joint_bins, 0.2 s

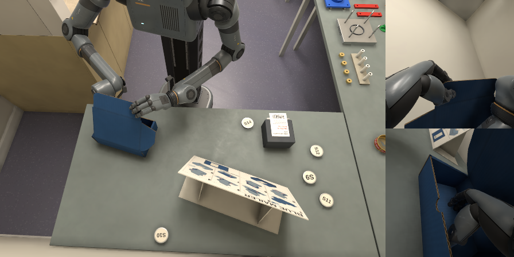R joints 16 47 -51 117 28 -50 13, 482 -83 18, 8 -4 -100, 66 75 2, 82, tips 15 -5 123, 28 94 124, 6 94 125, -17 95 121. L joints -19 18 -32 118 -33 15 64, 459 5 228, 55 -78 -32, -50 0 -87, 0, tips 18 -40 123, 24 -56 124, 6 -51 124, -13 -49 120. Torso joints 652. Base. Camera 813 360 1020, -39 -13 -91, -30 96 -1

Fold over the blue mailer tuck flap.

128 128 128 127 128 128 128 178 128 128 128 128 128 128 128 128 128 128 128 128 137 109 139 104 127 163 106 0 128 128 128 128 129 127 128 128 128 128 128 128 128 128 128 128
